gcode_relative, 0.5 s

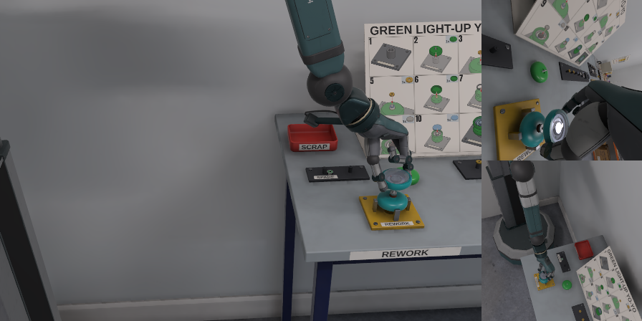R 674 -72 82, 17 -39 -90, 92 40 0, 32, tips 16 14 124, 15 78 125, 6 44 63. Camera 263 -808 627, 14 83 -53, 98 -17 -2

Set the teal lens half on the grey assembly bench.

G91 G1 X-6.1 Y0.0 Z6.0 A0.0 B0.0 C0.0 S17.4
